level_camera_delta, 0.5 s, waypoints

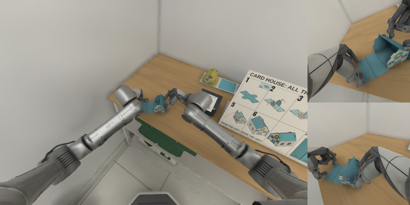R 65 618 495, -64 77 4, 6 0 100, 17, tips 16 27 122, 17 75 124, 7 47 80, -10 43 72. L -73 649 502, 14 99 0, -6 0 -100, 23, tips 15 -24 122, 17 -78 123, 7 -47 80, -11 -43 71. Base. Head -1 51. Camera 1468, 0 78 62, 100 0 0

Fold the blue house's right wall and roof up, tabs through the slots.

R501500500500500500501t500500500i500500500m500500500r500500500 L483514500501500527493t500496500i500504499m500500501r500500500 B500500500
